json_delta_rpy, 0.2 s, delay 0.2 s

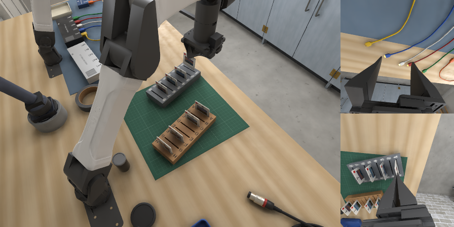R 469 -75 909, -4 8 -100, 96 29 -1, 1. L 397 295 926, -1 2 -100, 1 100 2, 75. Camera 190 -535 1340, 22 55 -81, 87 -48 -9

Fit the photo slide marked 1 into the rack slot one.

{"right": {"position": {"x": 0.1, "y": 0.1, "z": -0.6}, "grip": 0.00}}
